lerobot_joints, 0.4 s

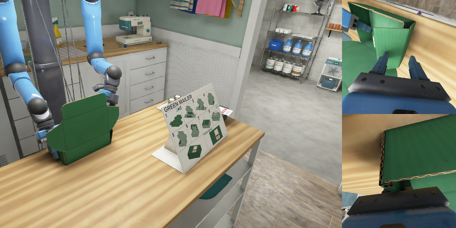R joints 7 -9 94 6 -54 -10, 490 -244 25, 53 2 -85, -3 100 1, 13. L joints -17 -3 103 24 -75 22, 462 9 112, 27 -49 -83, -3 85 -52, 56. Torso joints 818. Base. Camera 1361 -560 711, -56 67 -48, 74 67 8
{"right_j1.pos": 6.5, "right_j2.pos": -8.7, "right_j3.pos": 93.9, "right_j4.pos": 5.7, "right_j5.pos": -53.7, "right_j6.pos": -10.1, "right_grip.pos": 14, "left_j1.pos": -16.6, "left_j2.pos": -3.1, "left_j3.pos": 103.0, "left_j4.pos": 24.2, "left_j5.pos": -75.5, "left_j6.pos": 21.6, "left_grip.pos": 60, "t1.pos": 817.8, "forward.pos": 0.0, "left.pos": 0.0, "turn_left.pos": 0.0}

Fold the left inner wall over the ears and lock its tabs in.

{"right_j1.pos": 6.6, "right_j2.pos": -8.8, "right_j3.pos": 92.5, "right_j4.pos": 6.1, "right_j5.pos": -51.3, "right_j6.pos": -10.4, "right_grip.pos": 10, "left_j1.pos": -22.8, "left_j2.pos": -0.9, "left_j3.pos": 96.7, "left_j4.pos": 22.6, "left_j5.pos": -68.7, "left_j6.pos": 25.5, "left_grip.pos": 60, "t1.pos": 817.3, "forward.pos": 0.0, "left.pos": 0.0, "turn_left.pos": 0.0}
